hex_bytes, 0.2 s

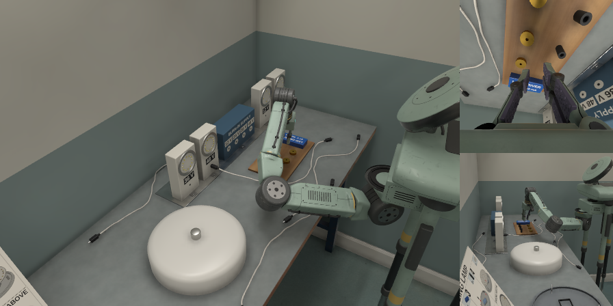R 183 877 1253, 7 95 30, -98 0 22, 25. Base. Camera 976, -2 60 80, 100 4 0

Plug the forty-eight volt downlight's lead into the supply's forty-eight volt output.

70F6F785288C8049ADCAB800800800
